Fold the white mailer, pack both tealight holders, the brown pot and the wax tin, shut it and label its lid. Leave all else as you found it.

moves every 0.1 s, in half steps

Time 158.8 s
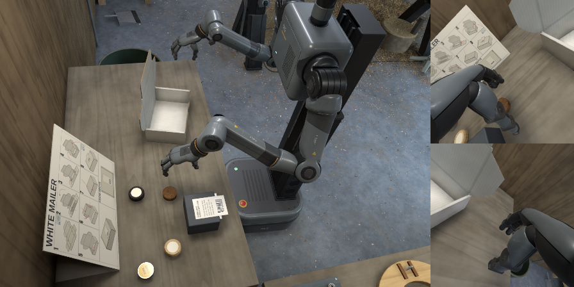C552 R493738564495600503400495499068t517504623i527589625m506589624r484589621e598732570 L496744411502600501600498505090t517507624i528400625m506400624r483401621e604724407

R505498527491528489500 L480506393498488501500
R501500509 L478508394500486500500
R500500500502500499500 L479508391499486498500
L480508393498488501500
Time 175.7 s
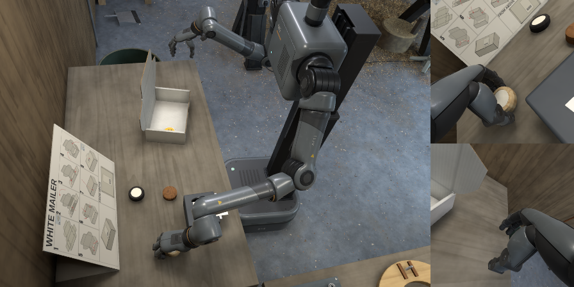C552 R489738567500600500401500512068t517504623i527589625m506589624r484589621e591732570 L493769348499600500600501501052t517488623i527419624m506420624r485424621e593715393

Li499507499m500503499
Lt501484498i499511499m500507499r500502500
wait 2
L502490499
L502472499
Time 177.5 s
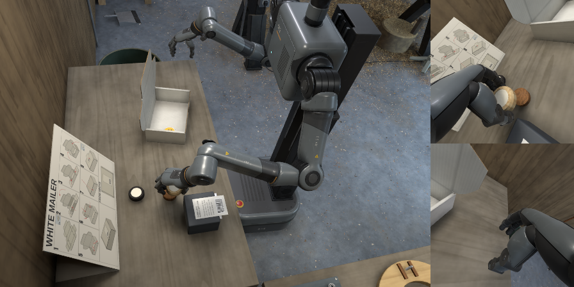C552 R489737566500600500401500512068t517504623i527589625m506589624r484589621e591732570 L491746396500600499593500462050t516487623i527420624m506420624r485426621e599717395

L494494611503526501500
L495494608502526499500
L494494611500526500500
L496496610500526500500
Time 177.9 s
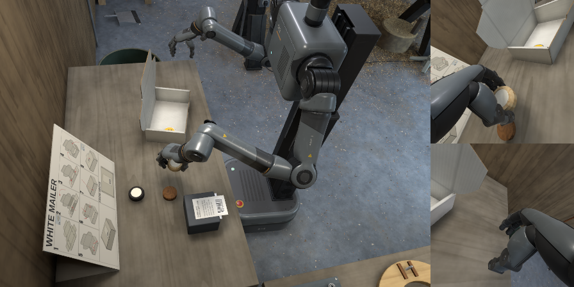C552 R489737566500600500401500512068t517504623i527589625m506589624r484589621e591732570 L491745420500600499584500445050t517487623i527420624m506420624r485426621e595719398

L496494610502526499500
L493494609503526501500
L493494609501526502500
L497494611500526500500e456510531
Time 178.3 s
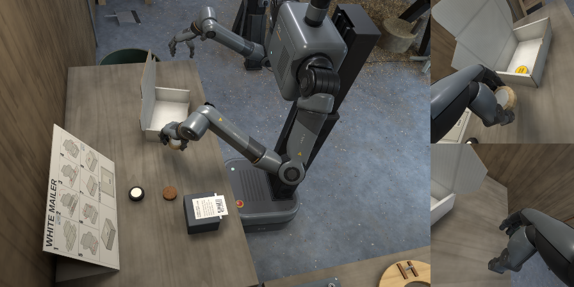C552 R489737566500600500401500512068t517504623i527589625m506589624r484589621e591732570 L490744444500600500571500430050t517487623i527420624m506420624r485426621e587721402

L497494611500526500500
L494494611501526502500
L494496611503526501500t500483498
L496496610502526499500
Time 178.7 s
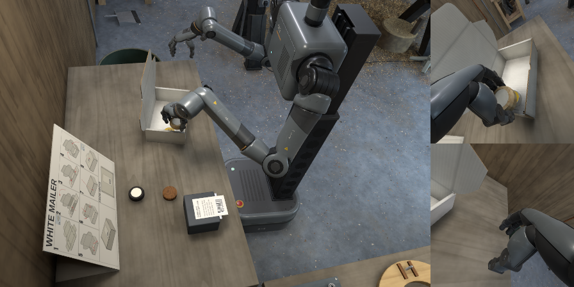C552 R489737567500600500401500512068t517504623i527589625m506589624r484589621e591732570 L489743468500600500556500417050t517487623i527420624m506420624r485426621e576722409

L496494610500526500500
L496494610501526502500
L496494610501528502500
L498494602500526500500
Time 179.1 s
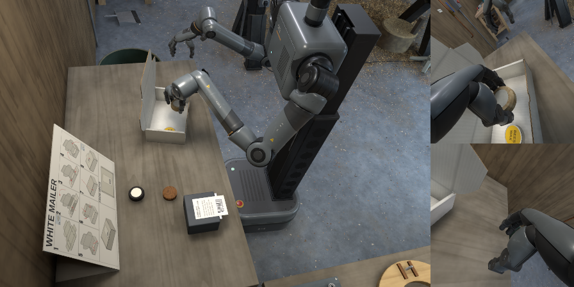C552 R489738566500600500401500512068t517504623i527589625m506589624r484589621e591732570 L488743492500600499539499408050t516487623i527420624m506420624r485426621e564720419

L499496564
L499498522503504501500
Lt503484498
hold
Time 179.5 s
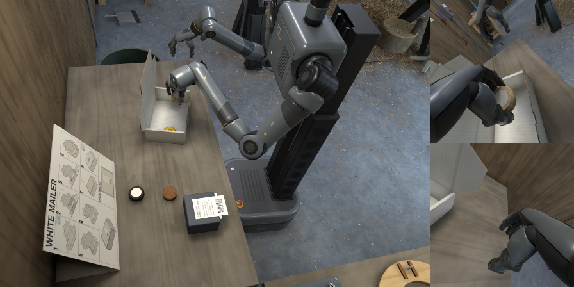C552 R489738567500600500401500512068t517504623i527589625m506589624r484589621e591732570 L488742500500600500532500405050t516487623i527420624m506420624r485426621e559719424

L501500497
hold
L500508500
L502520499e510508505
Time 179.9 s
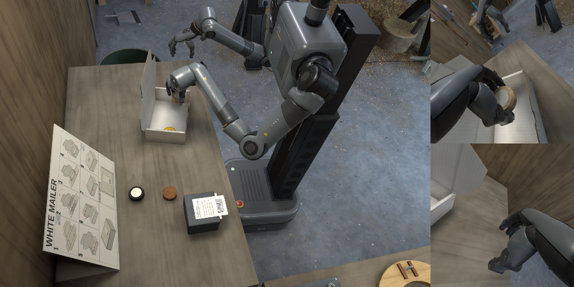C552 R489738567500600500401500512068t517504623i527589625m506589624r484589621e591732570 L488743500500600500532500405050t517487623i527420624m506420624r485426621e560719423

L502544499
L501570502
L501584502
L503582501
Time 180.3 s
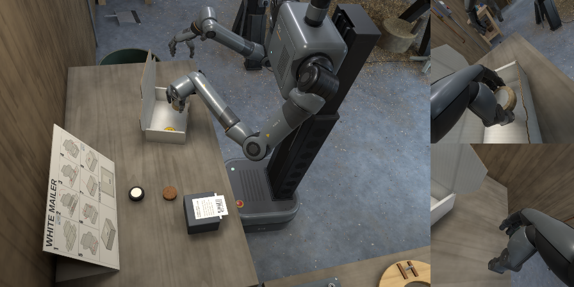C552 R489737566500600500401500512068t517504623i527589625m506589624r484589621e591732570 L488756500500600500532500405050t517487623i527420624m506420624r485426621e564722425

L502568499
L500546500
L500532500
L503522501
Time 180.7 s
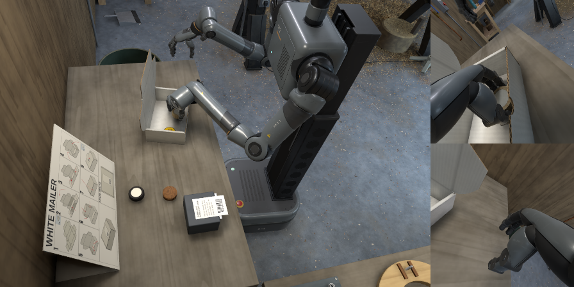C552 R489737566500600500401500512068t517504623i527589625m506589624r484589621e591732570 L488767500500600500533500405050t517487623i527420624m506420624r485426621e566723426

L502514499
hold
hold
hold
L500500500
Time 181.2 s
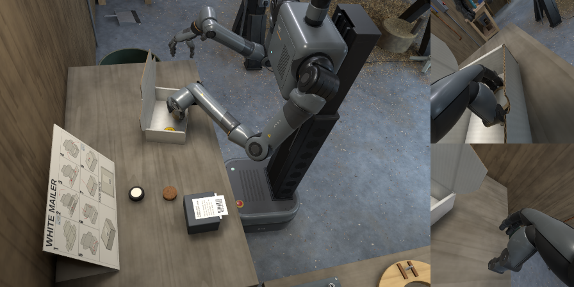C552 R489738567500600500401500512068t517504623i527589625m506589624r484589621e591732570 L488769500500600500533500405050t517487623i527420624m506420624r485426621e566724426

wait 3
Lt500486499i500508500m500505500
Lt500494500i500503500m500502500
Lt500501500i500499500m500499500
Lr500499500
Lt500502500i500498500m500498500r500497500
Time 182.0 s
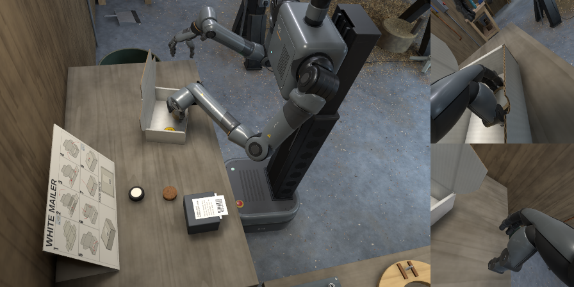C552 R489737566500600500401500512068t517504623i527589625m506589624r484589621e591732570 L488769500500600500533500405053t517489624i527418625m506419624r485426621e566724426

Lt500502500i500498500m500498500r500496500
Lt500505500i500496500m500495500r499494500
Lt500510500i501491500m500488500r499485500
Lt500514500i501486500m500481499r498482500
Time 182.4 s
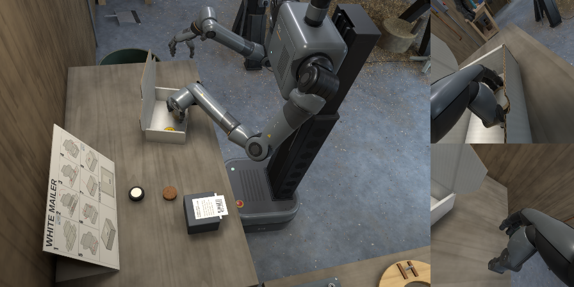C552 R489737566500600500401500512068t517504623i527589625m506589624r484589621e591732570 L488769500500600500533500405063t517493624i527413625m506414624r484418621e566724426

Lt500513500i501488500m500478499r498482500
Li501492500m500482498
Lm500497500
Lm500505501
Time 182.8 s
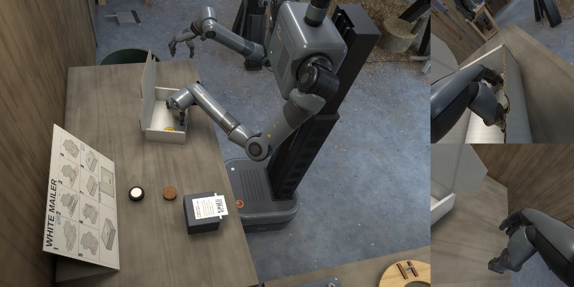C552 R489738567500600500401500512068t517504623i527589625m506589624r484589621e591732570 L488769500500600500533500405093t517506624i528400625m506393623r483401621e566724426

L500490500
L500474500m500504501
L499442498
L499412498
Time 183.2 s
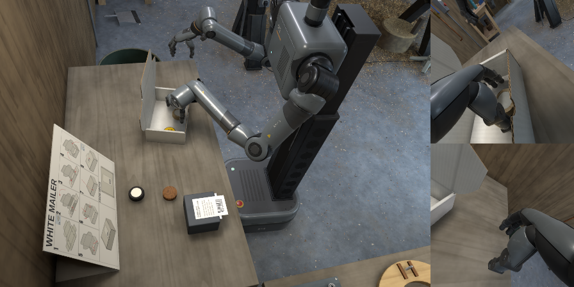C552 R489738567500600500401500512068t517504623i527589625m506589624r484589621e591732570 L488763500500600500533500405090t517507624i528400625m506399625r483401621e565723425

L499398491500496500500
L499400479500490500500
L500434449499476498500
L498472415499462498500
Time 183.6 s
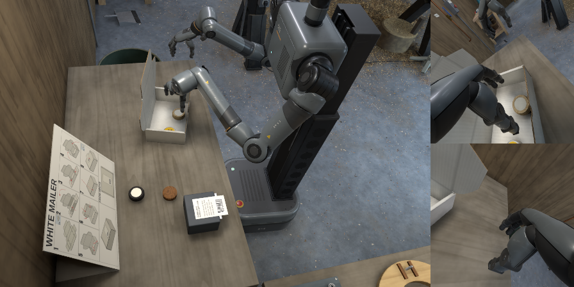C552 R489738567500600500401500512068t517504623i527589625m506589624r484589621e591732570 L488743495500600500541500409090t517507624i528400625m506400625r483400621e564721421

L500500395499454498500
L499506391500450500500e567518469
L499508391500450500500
L500508395500450500500
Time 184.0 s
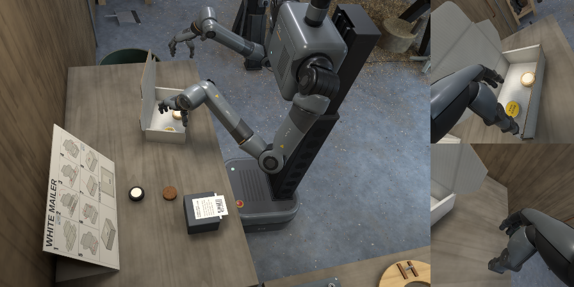C552 R489737566500600500401500512068t517504623i527589625m506589624r484589621e591732570 L488744471500600501571501429090t517507624i528400625m506400625r483400621e577724413

L499508393499450498500
L499508391499450498500
L499508391497452499500
L500510392497452499500
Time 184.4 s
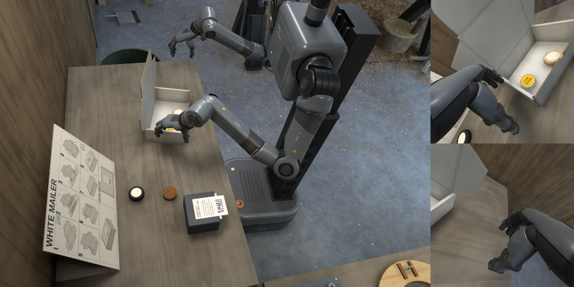C552 R489737566500600500401500512068t517504623i527589625m506589624r484589621e591732570 L487745448500600500592500460090t517507624i528400625m506400625r483400621e589725409

L499508393498450501500
L499508393498450501500
L499508393499450498500
L500508392499450498500
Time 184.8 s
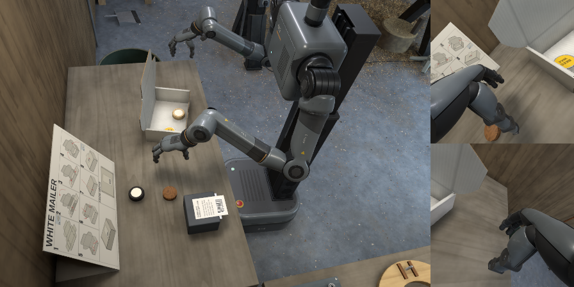C552 R489737567500600500401500512068t517504623i527589625m506589624r484589621e591732570 L487747425500600501600500497090t517507624i528400625m506400625r483400621e595726409

L500510395498452501500
L499516398498452501500
L498544424499464498500
L499574456499480498500
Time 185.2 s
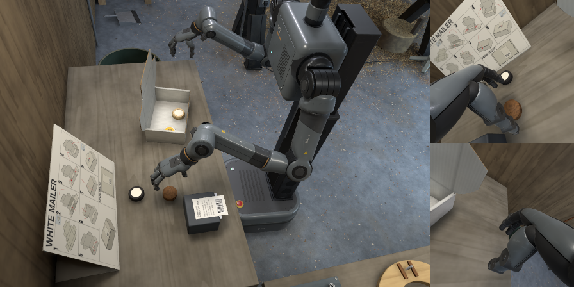C552 R489737566500600500401500512068t517504623i527589625m506589624r484589621e591732570 L487751404500600501596500529090t517507624i528400625m506400625r483400621e597727410

L500564481
L501528497498498501500
L499504503
hold
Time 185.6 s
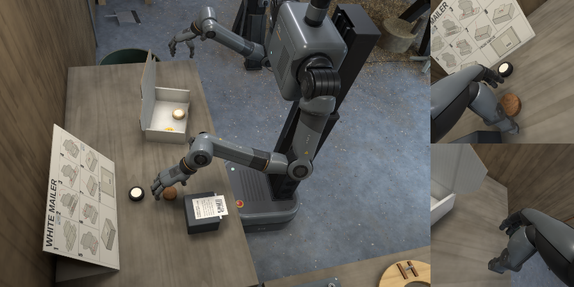C552 R489737566500600500401500512068t517504623i527589625m506589624r484589621e591732570 L487759401500600500594500533090t517507624i528400625m506400625r483400621e599727411

L500502500t500498500i500502500m500501500r500501500
L500522496t500492500i499507500m500507500r501507500
L499546491t500488500i499512500m500512500r501512500
L500550493t500489500i499511500m500512500r501512500
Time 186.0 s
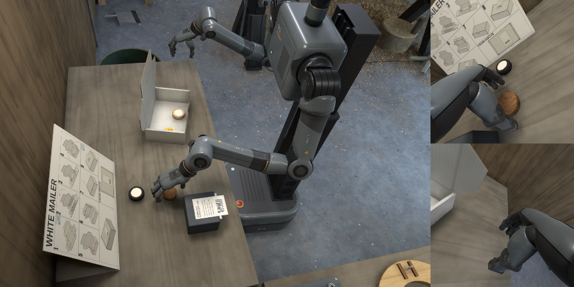C552 R489738566500600500401500512068t517504623i527589625m506589624r484589621e591732570 L487764400500600500594500533076t517499624i528407625m506406625r483407621e599728412

L501538497t500489500i499511500m500512500r501512500
L500520500t500489500i499511500m500512500r501512500
Lt500489500i499511500m500512500r501512500
Lt500490500i499511500m500512500r501510500
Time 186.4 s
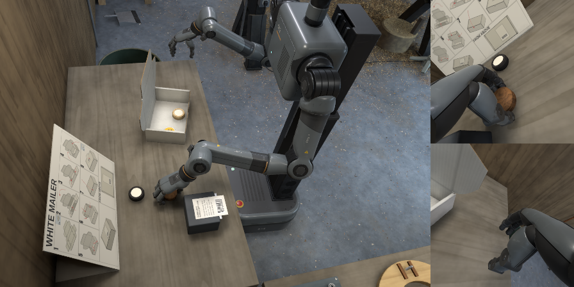C552 R489737567500600500401500512068t517504623i527589625m506589624r484589621e591732570 L487769400500600500594500533049t517487624i526421625m506421625r485422621e599728413

Lt500503500i500500499m500502500r500505500
Lt500496499i500502499
Lt501489498i500504499m500501499
Lt501483498i499508499m500502499
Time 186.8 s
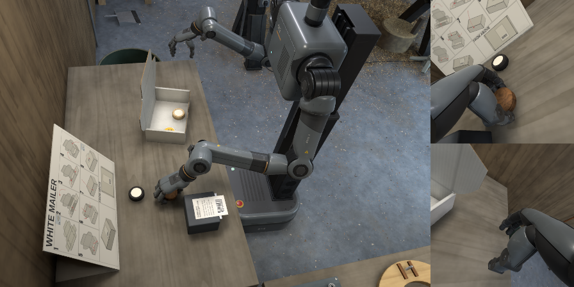C552 R489738567500600500401500512068t517504623i527589625m506589624r484589621e591732570 L487769400500600500594500533048t517487623i526422624m506422625r485427621e599728413

Lm500503499
L500502500t501484498i499511499m500506499r500502500
Lm500507499
hold
hold
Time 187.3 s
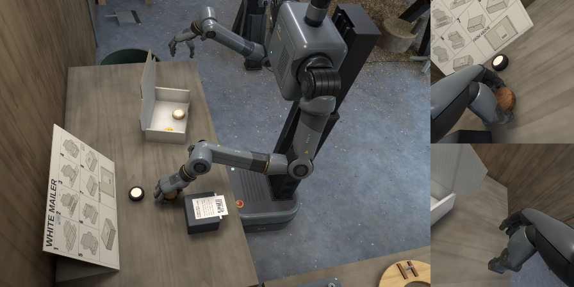C552 R489737567500600500401500512068t517504623i527589625m506589624r484589621e591732570 L487769400500600500594500533046t516485623i526422625m506422625r485429621e600728413

L500488500
L502468499
L499432498
L498408504
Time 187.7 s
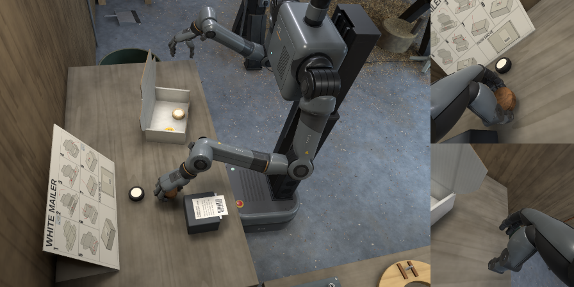C552 R489738566500600500401500512068t517504623i527589625m506589624r484589621e591732570 L487762400500600500594500533046t516485623i526423625m506422625r485429621e599727411

L495412531500504500500
L493430558500508500500
L491460585502510499500
L487480602500512500500
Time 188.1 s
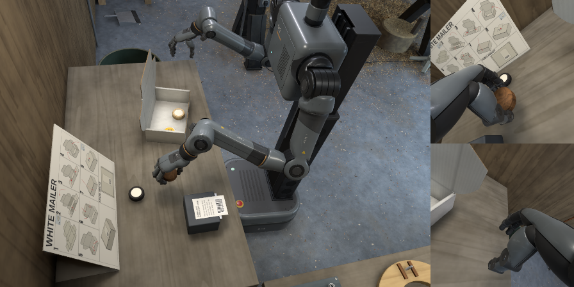C552 R489737566500600500401500512068t517504623i527589625m506589624r484589621e591732570 L486747411500600500596500528046t516485623i526423625m506422625r485429621e595727412

L488490608500512500500
L488492608500514500500
L489492605500514500500
L490492607502514499500
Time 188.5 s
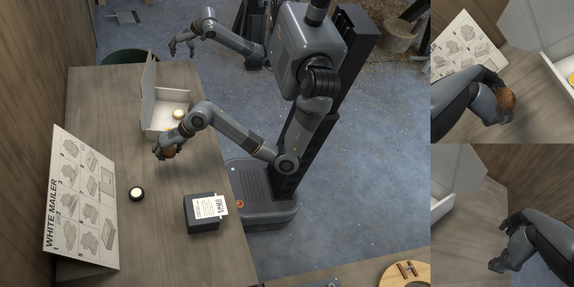C552 R489737566500600500401500512068t517504623i527589625m506589624r484589621e591732570 L483746434500600500598500519046t516485623i526423625m506422625r485429621e589729418

L490492607502514499500
L488492608500514500500
L487492606500512500500t503484498
L490492607500512500500e460496531
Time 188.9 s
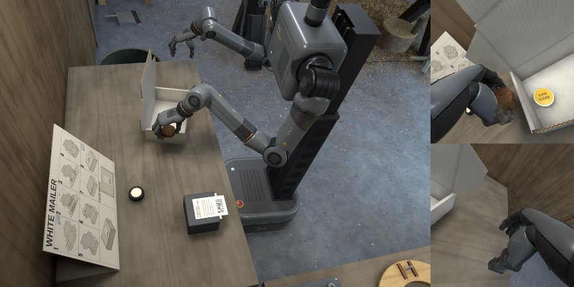C552 R489737566500600500401500512068t517504623i527589625m506589624r484589621e591732570 L481744457500600500600500509046t516485623i526423625m506422625r485429621e581730426

L490492607501514502500e452486510
L490492607503514501500e449484508
L489494605502514499500e442480509
L490494599500512500500e441476510
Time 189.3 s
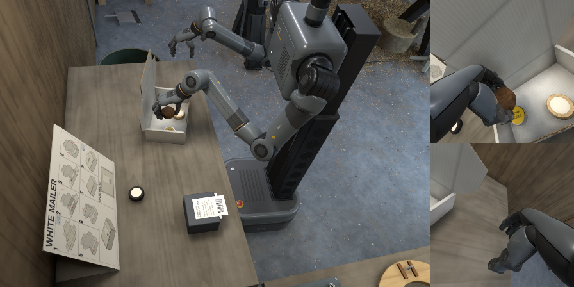C552 R489738566500600500401500512068t517504623i527589625m506589624r484589621e591732570 L479743481500600500600500499046t517485624i526423625m506423625r485429621e570726429

L495496561500508500500e464482506
Le488494500
L500498500
L501498497503500501500
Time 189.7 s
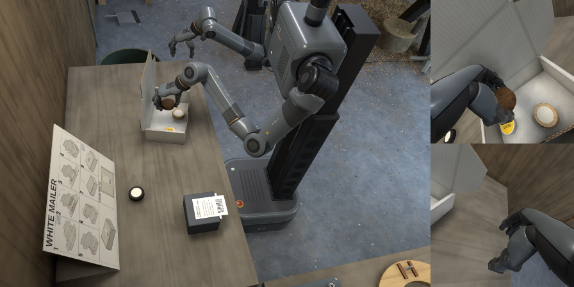C552 R489738567500600500401500512068t517504623i527589625m506589624r484589621e591732570 L478742489500600499600500496046t517485624i526423625m506423625r485429621e565724430

L499502498
L500516500
L503532501
L503558501t500484498
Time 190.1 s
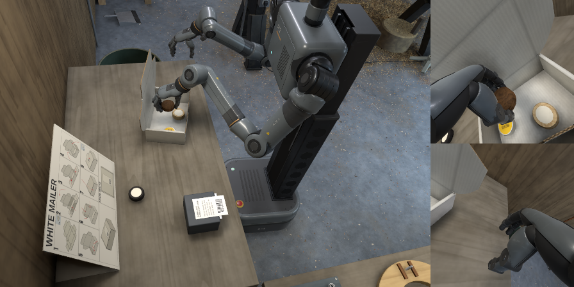C552 R489738567500600500401500512068t517504623i527589625m506589624r484589621e591732570 L478746489500600500600500496046t517485624i526423625m506423625r485429621e567725430

L502580499
L502586499
L501578502
L501558502
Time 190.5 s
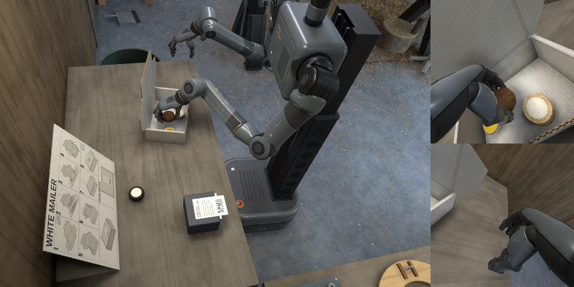C552 R489737566500600500401500512068t517504623i527589625m506589624r484589621e591732570 L478763488500600500600500496046t516486624i526423625m506422625r485429621e571727430

L501538502
L500524500
L500516500
L500510500
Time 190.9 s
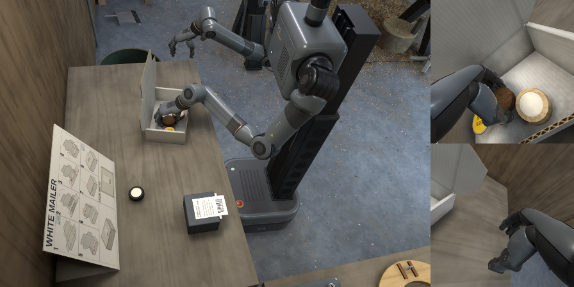C552 R489737566500600500401500512068t517504623i527589625m506589624r484589621e591732570 L478769489500600500600500496046t516486624i526423625m506422625r485429621e572727430

L502504499500502500500
hold
Lt503484498
L500500500500500500500
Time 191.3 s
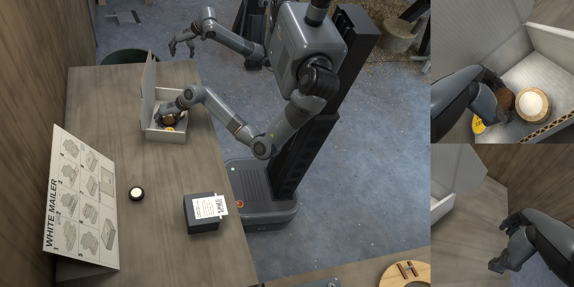C552 R489737567500600500401500512068t517504623i527589625m506589624r484589621e591732570 L478769489500600500600500495046t516486624i526423625m506423625r485429621e572727430

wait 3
Lt502486498i499508499m500505499
Lt501494500i500503500m500502500
Lt500501500i500499500m500499500
Li500499500r500499500
Lt500502500i500498500m500498500r500497500
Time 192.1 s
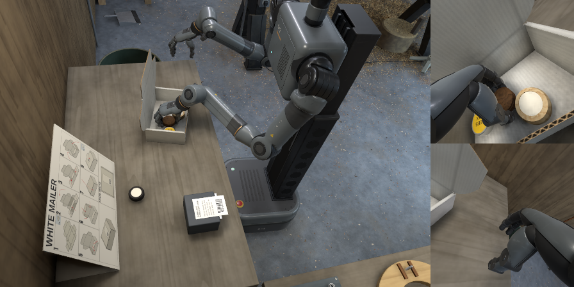C552 R489737566500600500401500512068t517504623i527589625m506589624r484589621e591732570 L478769489500600500600500495049t517487624i526421625m506422625r485429621e572728430

Lt500502500i500498500m500497500r500496500
Lt500504500i500495500m500495500r499494500
Lt500508500i501490500m500489500r499486500
Lt500512500i501486500m500482499r498480500
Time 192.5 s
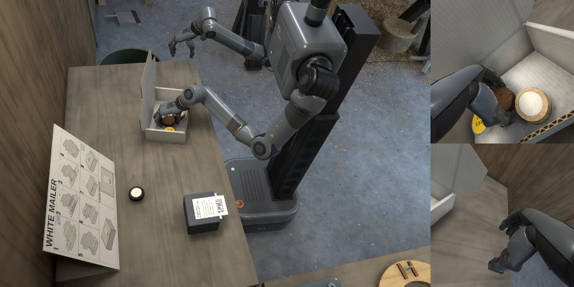C552 R489737567500600500401500512068t517504623i527589625m506589624r484589621e591732570 L478769489500600500600500495059t517492624i527416625m506417625r485421621e572728430

Lt500515500i501485500m500476498r498482500
Li501489500m500479498r499486500
Lm500495500
Lm500504501
